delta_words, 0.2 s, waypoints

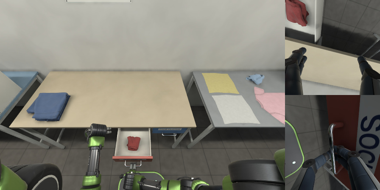R -67 1036 132, 0 71 70, -1 -70 71, 0, tips 0 -2 143, 12 1 145, -12 1 145. L -305 815 308, 0 93 38, -98 7 -16, 126, tips 0 75 145, 12 -74 146, -12 -74 146. Base. Head 0 52. Camera 1697, 0 78 62, 100 0 0

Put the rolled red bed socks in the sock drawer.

R right 1 up 2 away 8 tipaway 0 open 1t500521486i500483490m500484491 L right 0i500500500m500500500 B500500500 E501500
